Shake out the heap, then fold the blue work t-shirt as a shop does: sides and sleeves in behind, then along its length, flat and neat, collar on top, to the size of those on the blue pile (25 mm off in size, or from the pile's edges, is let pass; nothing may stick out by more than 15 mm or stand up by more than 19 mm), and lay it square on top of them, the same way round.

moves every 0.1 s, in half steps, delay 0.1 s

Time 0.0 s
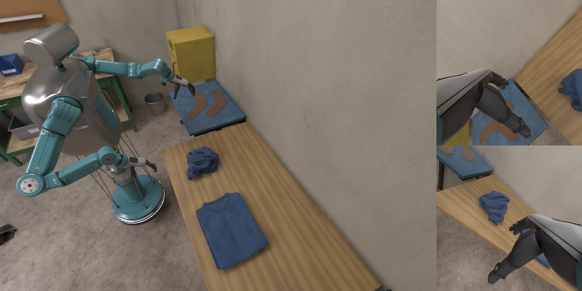C548 R398723406500600500595500530096t515488623i521606624m504606625e313675359 L447679514500600500405500470096t515512623i521394624m504394625e370657550

hold
B500497501
B502489502
B504478504
B506467507
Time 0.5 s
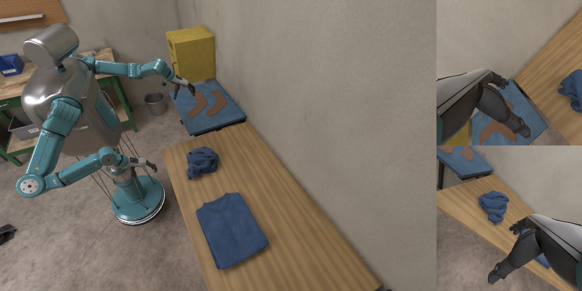C548 R399723404500600499595500531096t515488623i521606624m504606625e315675358 L448679513500600500405500469096t515512623i521394624m504394625e371657549

B507457509
B508449510
B509443511
B510439512
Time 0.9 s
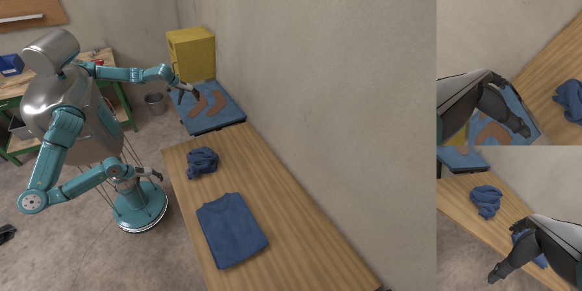C548 R413723385500600500594500534096t515488623i521606624m504606625e330676336 L458679496500600500406500466096t515512623i521394624m504394625e380657529

B511437513
B511437513
B510439512
B510442512
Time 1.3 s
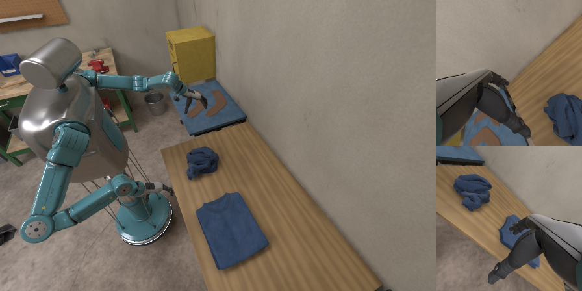C548 R428724366500600500593500537096t515488623i521606624m504606625e344676317 L469679478500600500407500463096t515512623i521394624m504394625e388657512

B509447511
B508455509
B506464507
B504473506
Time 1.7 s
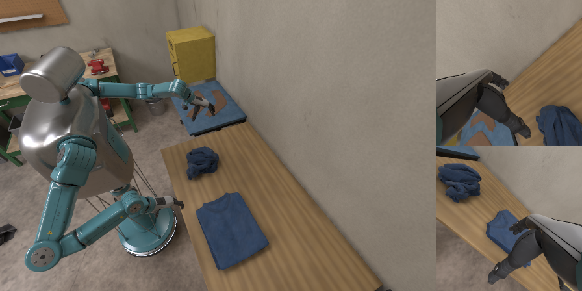C548 R442724350500600500592500540096t515488623i521606624m504606625e361675297 L480679463500600500408500460096t515512623i521394624m504394625e398657493

B502484504
B501494501
hold
hold
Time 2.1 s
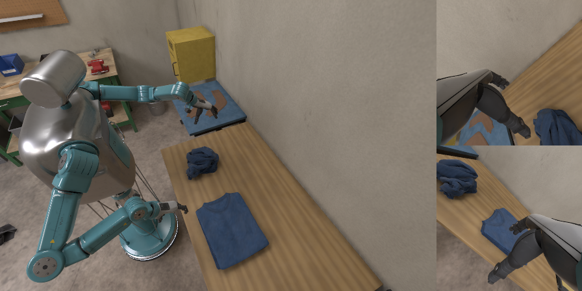C548 R445723346500600500591500541096t515488623i521606624m504606625e366675290 L482679459500600500409500459096t515512623i521394624m504394625e402657486

hold
hold
hold
hold
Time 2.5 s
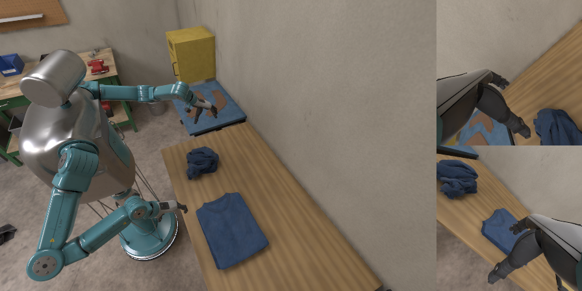C548 R445724346500600500591500541096t515488623i521606624m504606625e366675291 L482679459500600500409500459096t515512623i521394624m504394625e402657487

L497504500500502500500
L487528490500514500500
L475556481500528500500
L470570478500536500500
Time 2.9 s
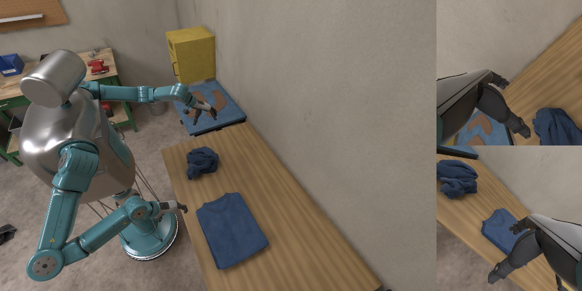C548 R445724346500600500591500541096t515488623i521606624m504606625e366675291 L480683458500600500406500465096t515512623i521394624m504394625e401659488

L470570478500538500500
L469570476500536500500
L469572476498536501500
L469570476498536501500
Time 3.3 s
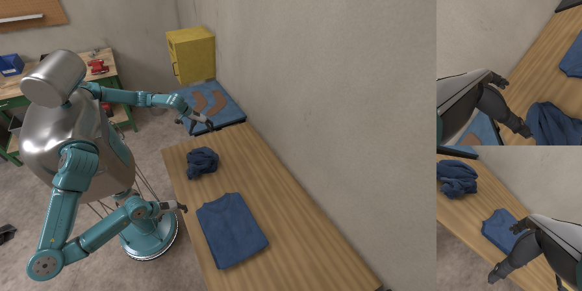C548 R445723346500600500591500541096t515488623i521606624m504606625e366675291 L473700452500600500400500495096t515512623i521394624m504394625e392672493

L469570476500536500500
L469570476500536500500
L469570476498536501500e471526515
L470570478498536501500e473522514
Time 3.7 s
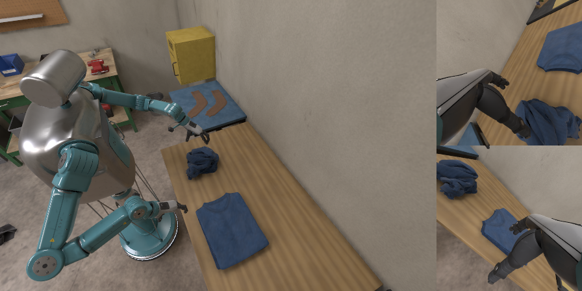C548 R445723346500600500591500541096t515488623i521606624m504606625e366675291 L467713448500600500402500518096t515512623i521394624m504394625e387678495

L470570478500536500500e475522510
L470570478500536500500e476522505
L469570476498536501500e480520503
L469570476498536501500e482518499
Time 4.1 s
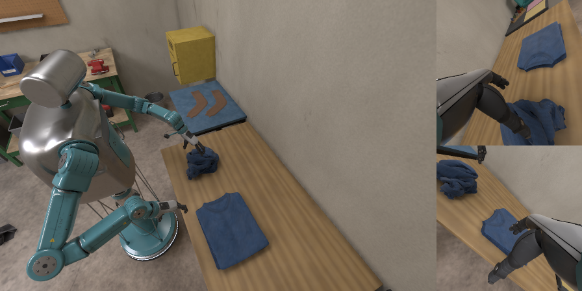C548 R445723346500600500591500541096t515488623i521606624m504606625e366676291 L461728443500600500410500544096t515512623i521394624m504394625e382682497

L469572476500536500500e485516497
L469570476499536498500
L469570479500536500500
L470570478500536500500
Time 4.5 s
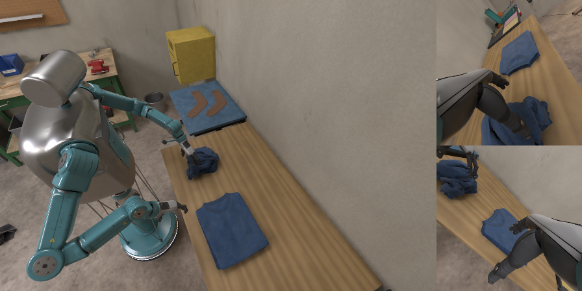C548 R445723346500600500591500541096t515488623i521606624m504606625e366676291 L453745437500600500427500568096t515512623i521394624m504394625e379686496

L473564478500534500500
L481540485500522500500
L492514493
L500502500
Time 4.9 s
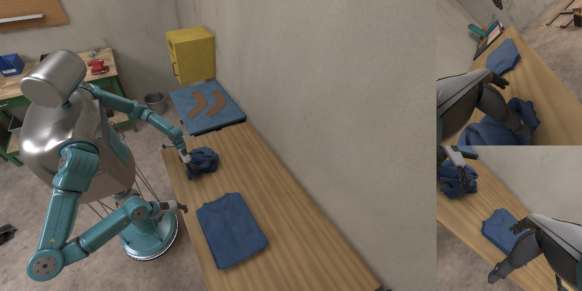C548 R445723346500600500591500541096t515488623i521606624m504606625e366676291 L449754434500600500439500579096t515512623i521394624m504394625e379688493

hold
hold
L501530502
L500560503500502500500
L500574503498504501500
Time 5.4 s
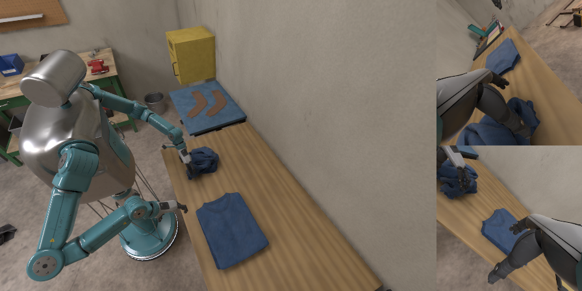C548 R445723346500600500591500541096t515488623i521606624m504606625e366676291 L450756435500600500439500579096t515512623i521394624m504394625e379689492

L501572502
L501570502500502500500
L501568502502504499500
L501542502
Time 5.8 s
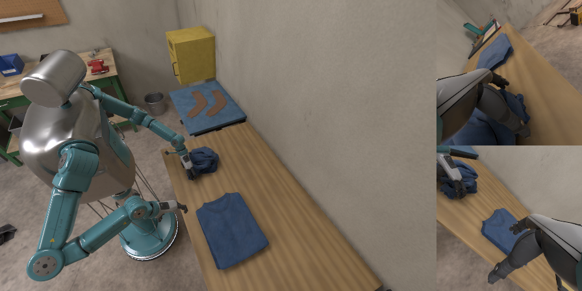C548 R445723346500600500591500541096t515488623i521606624m504606625e366676291 L450773435499600500441500581096t515512623i521394624m504394625e380693480

L500516500
hold
hold
hold
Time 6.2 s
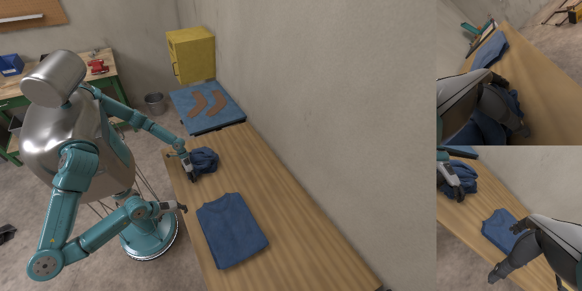C548 R445723346500600500591500541096t515488623i521606624m504606625e366676291 L450777435500600500442500581096t515512623i521394624m504394625e380693478

Lt500496501i500505501m500505500
hold
Li500505501m500505500
Lt500494500i500505500m500505500
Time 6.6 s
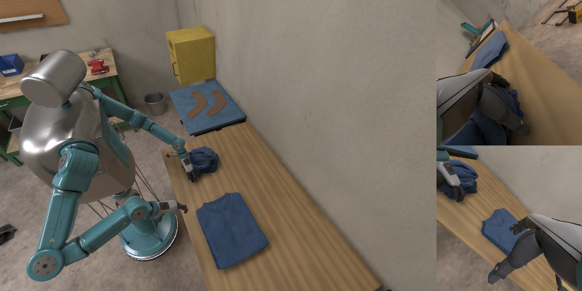C548 R445723346500600500591500541096t515488623i521606624m504606625e366676291 L450777435500600500442500581095t515508624i521399625m504398625e380693478

Lt500494500i500505500m500505500
Lt500495500i500504500m500505500
Lt500495500i500504500m500505500
Lt500494500i500505500m500505500
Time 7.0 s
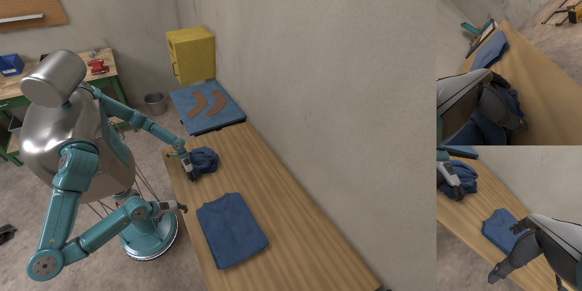C548 R445723346500600500591500541096t515488623i521606624m504606625e366676291 L450777435500600500442500581081t515501624i521406626m504405625e380693478

Lt500494500m500505500
Lt500494500i500504500m500505500
Lt500494500i500505500m500505500
Lt500495500m500505500
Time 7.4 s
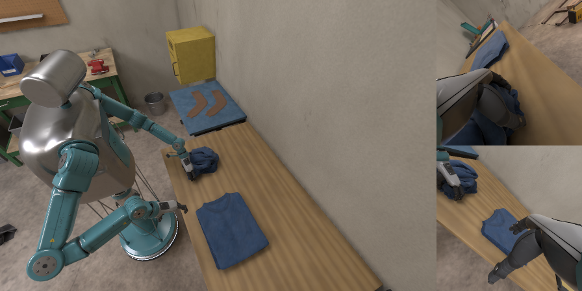C548 R445723346500600500591500541096t515488623i521606624m504606625e366676291 L450777435500600500442500581068t515494624i521411625m504411625e380693478

Lt500495500i500505500m500505500
Lt500495500i500505500m500505500
Lt500495500i500505500m500505500
Lt500496500i500505500m500505500
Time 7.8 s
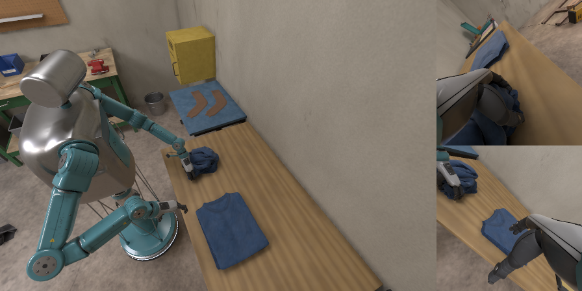C548 R445723346500600500591500541096t515488623i521606624m504606625e366676291 L450777435500600500442500581057t515489624i521417625m504416625e380693478

Lt500496500i500505500m500505500
Lt500496500i500505500m500505500
Lt500496500i500505500m500505500
Lt500496500i500505500m500505500
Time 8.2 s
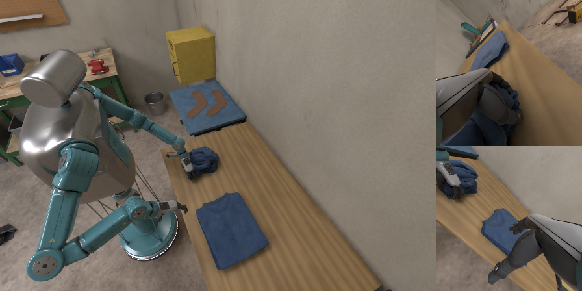C548 R445723346500600500591500541096t515488623i521606624m504606625e366676291 L450777435500600500442500581046t515484624i521423626m504423625e380693478

Lt500496500i500505500m500505500
Lt500496500i500505500m500505500
Lt500496500i500505500m500505500
Lt500496500i500506500m500505500
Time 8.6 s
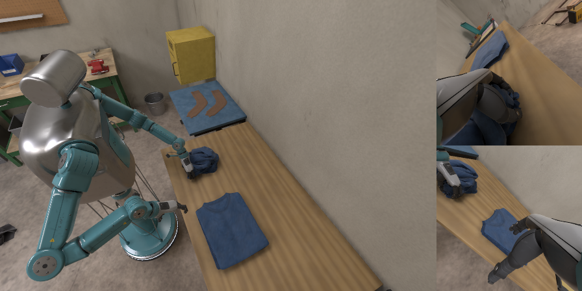C548 R445723346500600500591500541096t515488623i521606624m504606625e366676291 L450777435500600500442500581036t515480624i521430626m504429625e380693478

Lt500496500i500506500m500505500
Lt500496500i500506500m500505500
Lt500495500i500506500m500505500
Lt500495500i500506500m500505500
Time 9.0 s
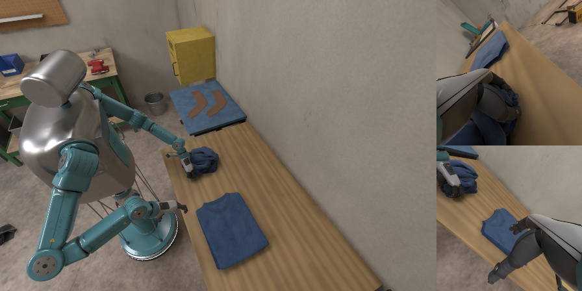C548 R445723346500600500591500541096t515488623i521606624m504606625e366676291 L450777435500600500442500581025t516476625i521437626m504435626e380693478

Lt500495500i500506500m500506500
Lt500495500i500507500m500506500
Lt500494500i500507500m500506500
Lt500494499i500508499m500506499
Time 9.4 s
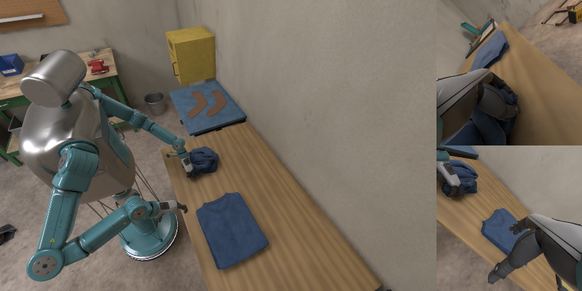C548 R445723346500600500591500541096t515488623i521606624m504606625e366676291 L450777435500600500442500581015t515472625i521443626m504441626e380693478

Lt500493499i500508498m500507499
Lt500493499i500508498m500507499
Lt500499500
Li500505499m500506500
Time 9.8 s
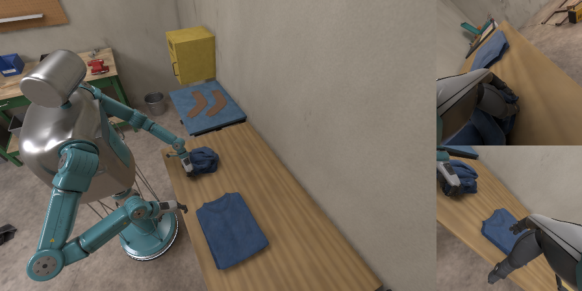C548 R445723346500600500591500541096t515488623i521606624m504606625e366676291 L450777435500600500442500581007t515470625i521449626m504446626e380693478

Lm500506499
Lt500495499i500501500m500502499
Lt502479494i498510496m500505496
Lt504465487i497519491m500510494
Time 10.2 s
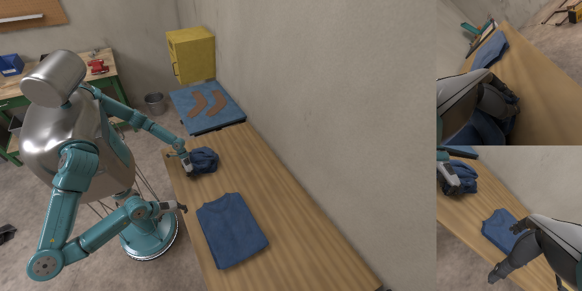C548 R445723346500600500591500541096t515488623i521606624m504606625e366676291 L450777435500600500442500581006t515471625i522451625m504449626e380693478

Lt506457479i497526485m501514492
Lt506458479
hold
Li497526485m502515492
Lt506459479
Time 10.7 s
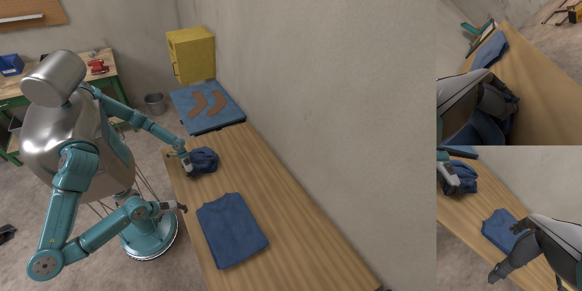C548 R445723346500600500591500541096t515488623i521606624m504606625e366676291 L450777435500600500442500581003t514468624i521451625m503449626e380693478

hold
Lm500516491
hold
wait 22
L504474505
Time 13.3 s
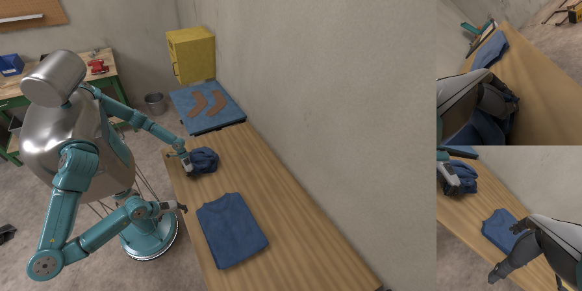C548 R445723346500600500591500541096t515488623i521606624m504606625e366676291 L450777435500600500442500581003t515468624i521451625m505449626e380693478

L509448508
L513434510
L513434510
L513430510e507474542
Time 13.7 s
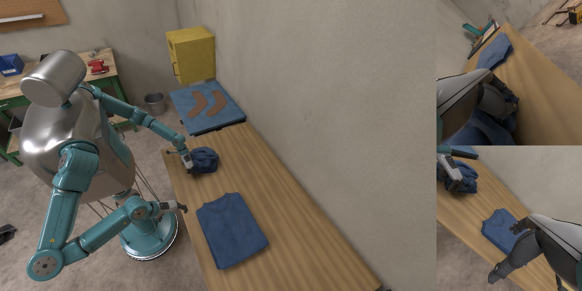C548 R445723346500600500591500541096t515488623i521606624m504606625e366676291 L452766437500600500442500581003t515468624i521451625m505449626e380690487

L511426511497498500500e507472542
L510424510496498498500
L510420510495496496500
L511416511495496496500
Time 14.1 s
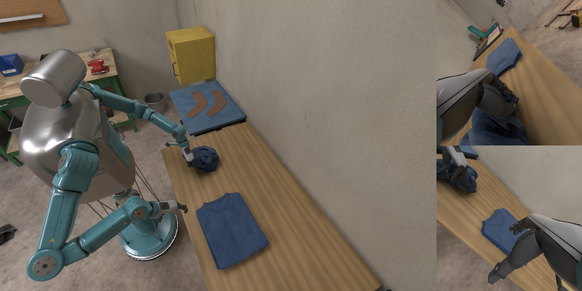C548 R445723346500600500591500541096t515488623i521606624m504606625e366675291 L454753439501600499441501581003t515468624i521451625m505449626e381686493

L513414513494494495500
L513412513494494495500
L511408514494494495500
L511404511494496495500
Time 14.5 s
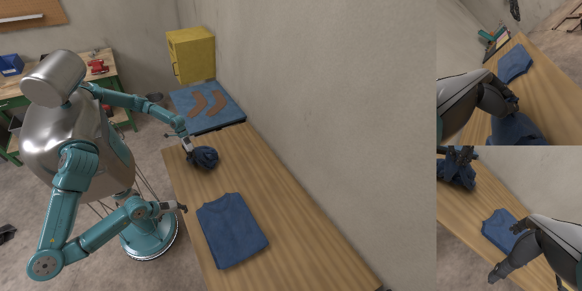C548 R445723346500600500591500541096t515488623i521606624m504606625e366675291 L457732442505600494438508578003t515468624i521451625m505449626e380679503

L513404513494496495500
L511402511494494495500
L510400513494494495500e508460527
L510398513494496495500
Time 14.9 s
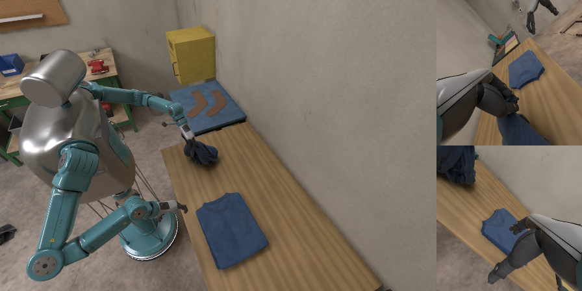C548 R445723346500600500591500541096t515488623i521606624m504606625e366675291 L459711444510599490435514575003t515467624i521451625m505448626e381672508

L510400513494496495500
L511398511494494495500
L510398513494494495500
L509398511494494495500
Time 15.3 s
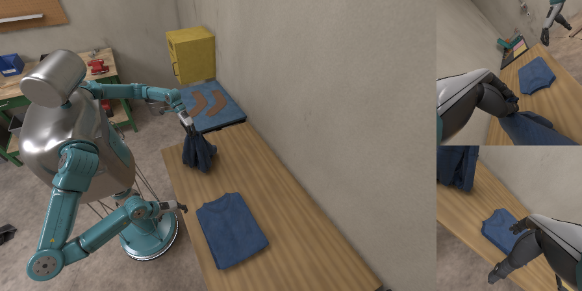C548 R445723346500600500591500541096t515488623i521606624m504606625e366676291 L462690447514598486433520571003t514467624i521451625m505448627e384664512

L507398510494494495500
L506398508492496493500
L505400509491496492500
L505400509490494487500i496527485
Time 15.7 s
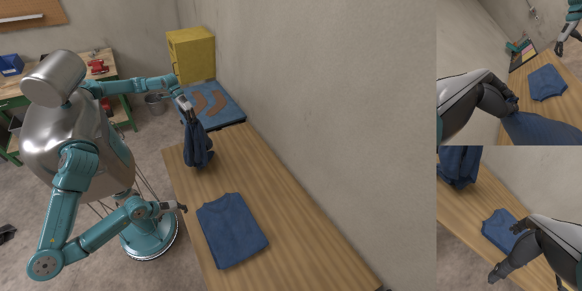C548 R445723346500600500591500541096t515488623i521606624m504606625e366676291 L463668448519596481431527568003t514467624i521451625m505448627e386656513

L503400510489492486500e500462513
L502400509488494484500t506459479e498462514
L502398509488494484500t506458479m501517490
L505398509488494484500
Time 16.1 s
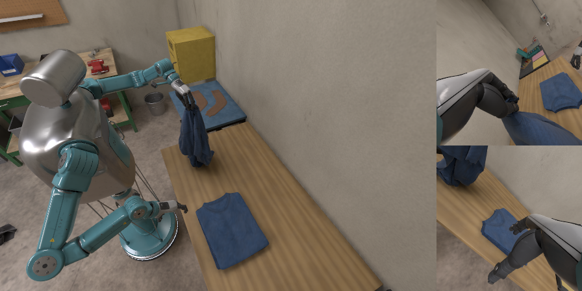C548 R445723346500600500591500541096t515488623i521606624m504606625e366675291 L464650450528593476431537562003t514467624i522451625m505448627e386650515

L505398509488494484500i496527484
L503400508488492484500
L500398507487492483500
L500396507487494483500
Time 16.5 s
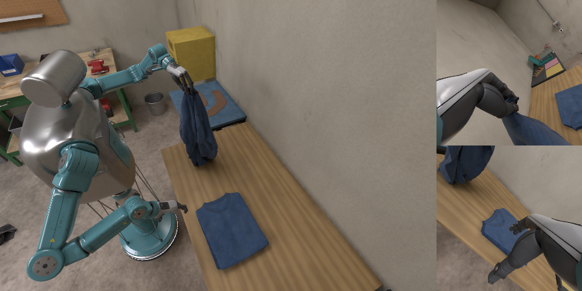C548 R445723346500600500591500541096t515488623i521606624m504606625e366676291 L466625452541586469433552554002t514467624i521451625m503449627e387641516

L502396506488494484500
L502396506488494484500
L500398507488492484500
L500396507488492484500
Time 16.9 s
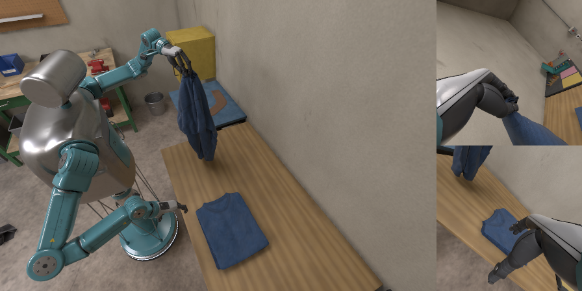C548 R445723346500600500591500541096t515488623i521606624m504606625e366676291 L466603453552577463438564546002t514467624i521451625m503448627e389632514

L499394506488494484500
L499394506488494481500
L500402503489494483500
L498438501493494490500
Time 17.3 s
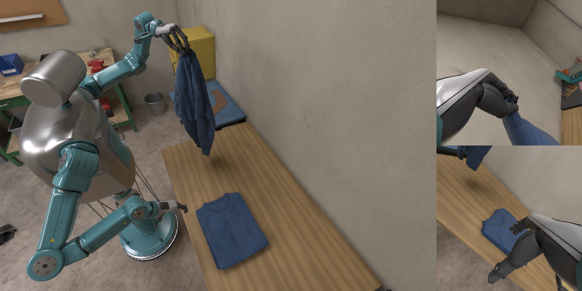C548 R445723346500600500591500541096t515488623i521606624m504606625e366676291 L467583454561568460443573538002t514467624i521451625m503448627e390625511

L498478501496498495500
L501498502
hold
hold
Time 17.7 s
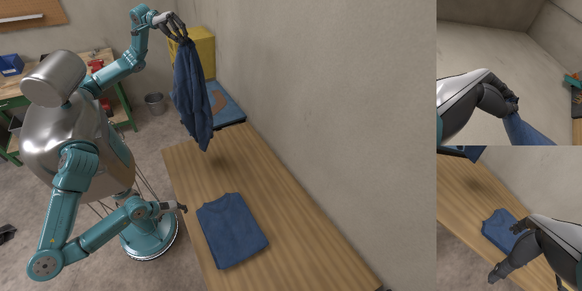C548 R445723346500600500591500541096t515488623i521606624m504606625e366676291 L467575454565564459446577534002t514467624i521451625m503448627e391621510

L499500498i496528484
hold
hold
hold
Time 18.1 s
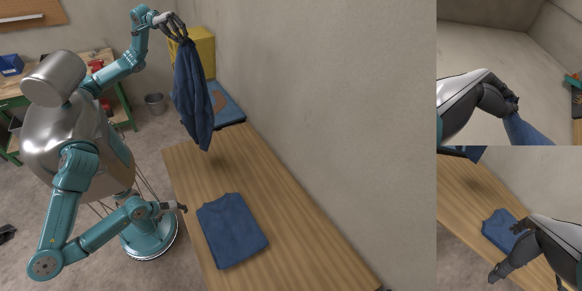C548 R445723346500600500591500541096t515488623i521606624m504606625e366676291 L467575454565564459446577534002t514467624i521451625m503448627e391621510

hold
hold
hold
hold
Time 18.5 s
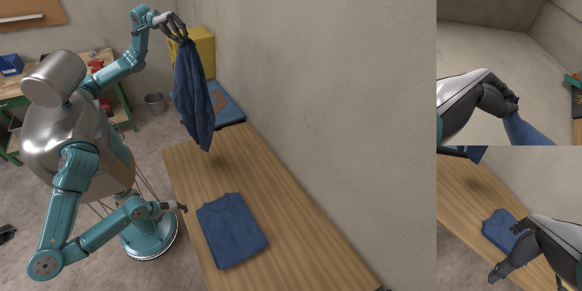C548 R445723346500600500591500541096t515488623i521606624m504606625e366676291 L467575454565564459446577534002t514467624i521451625m503448627e391621510

hold
hold
hold
hold
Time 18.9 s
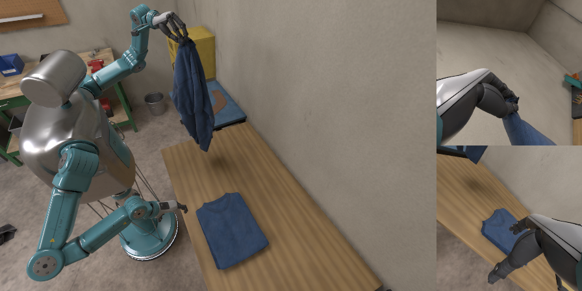C548 R445723346500600500591500541096t515488623i521606624m504606625e366676291 L467575454565564459446577534002t514467624i521451625m503448627e391621510

hold
hold
hold
hold
hold
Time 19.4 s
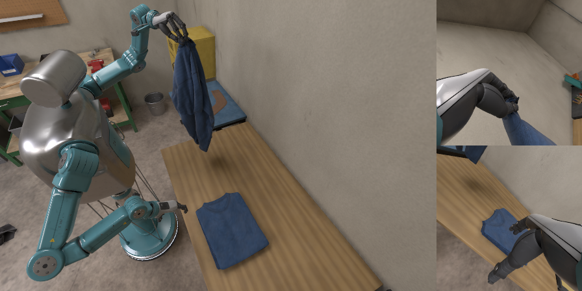C548 R445723346500600500591500541096t515488623i521606624m504606625e366676291 L467575454565564459446577534002t514467624i521451625m503448627e391621510

hold
hold
hold
hold
